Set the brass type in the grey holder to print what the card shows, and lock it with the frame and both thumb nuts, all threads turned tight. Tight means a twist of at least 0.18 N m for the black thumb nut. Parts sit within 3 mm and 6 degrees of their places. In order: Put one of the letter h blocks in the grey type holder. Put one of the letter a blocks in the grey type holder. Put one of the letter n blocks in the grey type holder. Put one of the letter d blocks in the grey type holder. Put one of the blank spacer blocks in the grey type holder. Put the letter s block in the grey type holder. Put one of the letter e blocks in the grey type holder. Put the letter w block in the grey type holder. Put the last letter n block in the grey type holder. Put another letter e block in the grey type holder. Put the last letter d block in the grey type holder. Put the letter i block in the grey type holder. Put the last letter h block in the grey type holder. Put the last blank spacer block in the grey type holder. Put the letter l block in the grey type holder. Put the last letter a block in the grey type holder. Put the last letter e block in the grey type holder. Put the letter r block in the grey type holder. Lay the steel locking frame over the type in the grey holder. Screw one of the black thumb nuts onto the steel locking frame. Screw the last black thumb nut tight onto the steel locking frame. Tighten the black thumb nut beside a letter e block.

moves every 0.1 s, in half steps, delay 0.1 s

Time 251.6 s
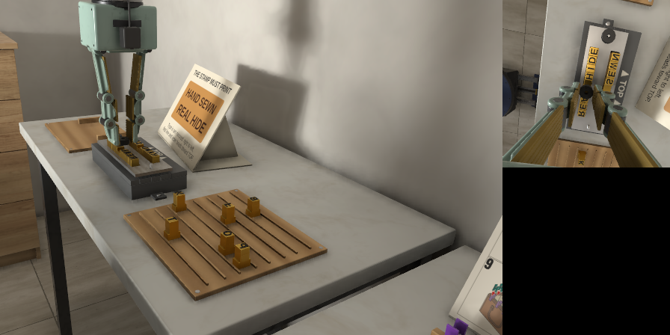C521 R440567465499600501579500561025e401392401

R568504440497506497500
R553510453496506498500
R533514471
R515516487
R503510497
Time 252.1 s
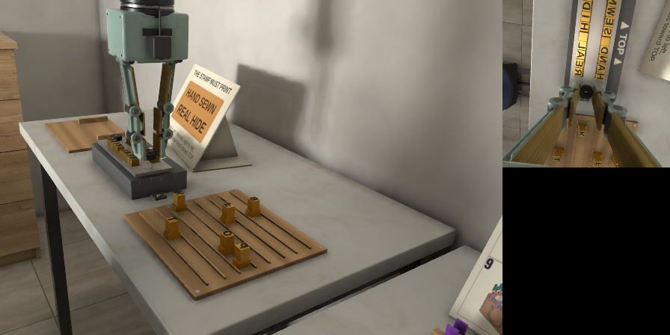C521 R454569452499600500582501557025e412391393

hold
hold
R500506500
R500512500
R500516500
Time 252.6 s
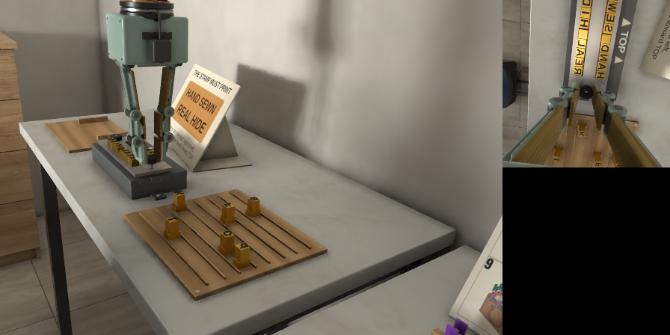C521 R455571452500600500582500557025e412392394

R500512500
R500508500
hold
hold
R495504502500500500510
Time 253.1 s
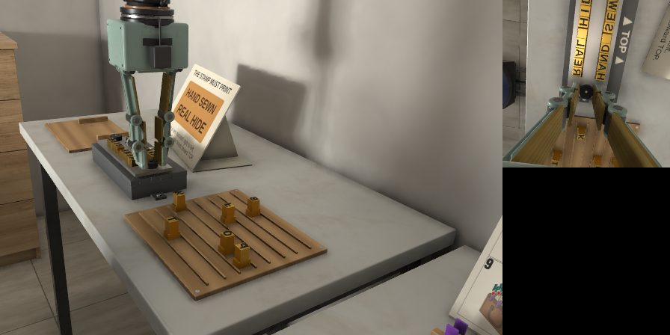C521 R455573452500600500582500557025e413394395

R490506502
R501506487
R515504472
R523500477
R513500499502500501492
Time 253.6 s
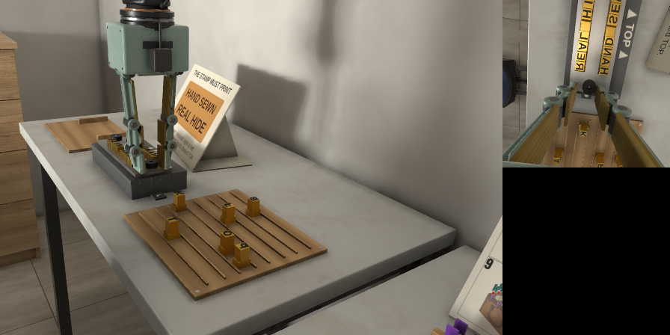C521 R456574448500600500582500557035e414393394

R494500524500500500500
R478498534
R478500525
R488500503
R507500479
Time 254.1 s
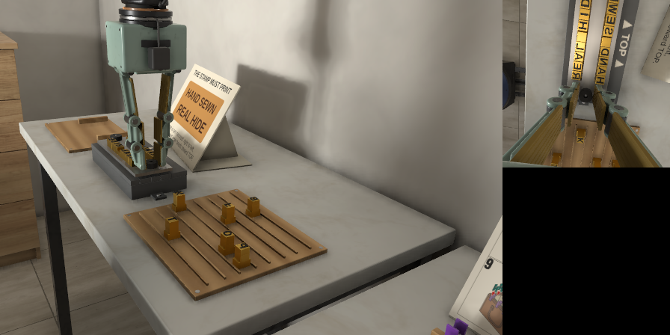C521 R454574453500600500582500557027e413394396

R520500465
R521500472
R511500494
R493500521
R480500535
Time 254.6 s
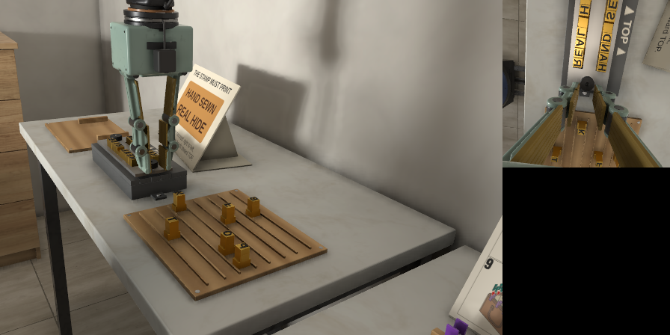C521 R457574449500600501582500557028e415393393

R478500525
R488500503
R507500479
R520500465
R521500472
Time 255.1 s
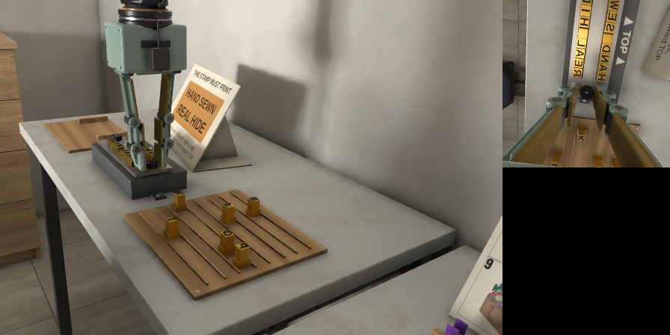C521 R455574451501600500582499558028e413394395

R513500495
R493500521
R478500534
R478500525
R488500501
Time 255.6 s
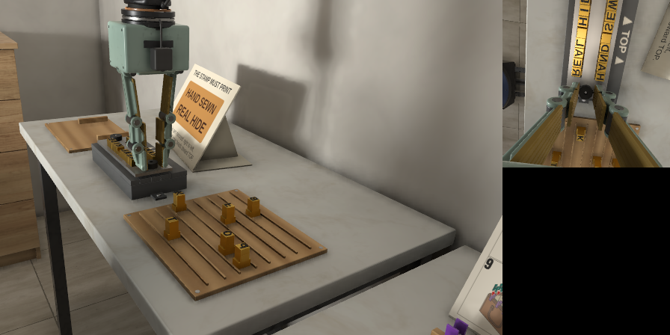C521 R454574453500600500582500557027e414394395

R508500477
R520500465
R520500474
R511500496
R493500521
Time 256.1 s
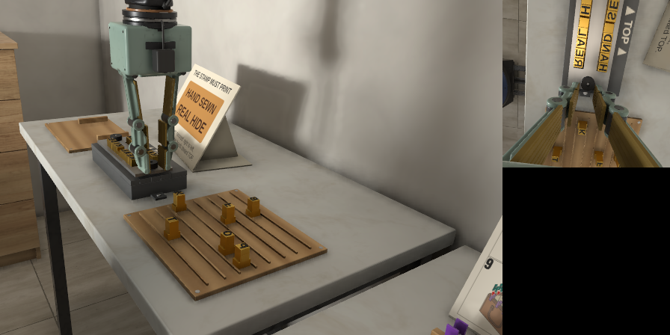C521 R457574449500600501582500557027e415393393

R479500532
R478500525
R489500504
R508500477
R520500465
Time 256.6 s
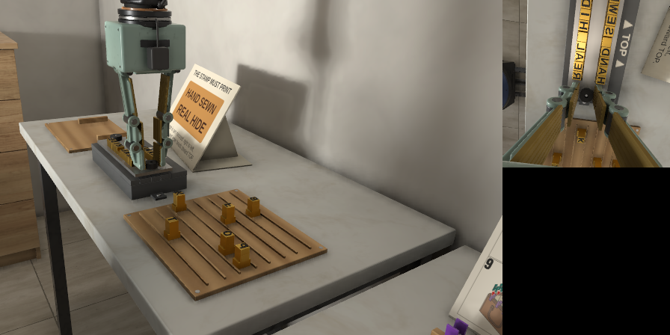C521 R454574453500600500582500557028e412394396

R521500472
R513500495
R493500521
R478500534
R478500525
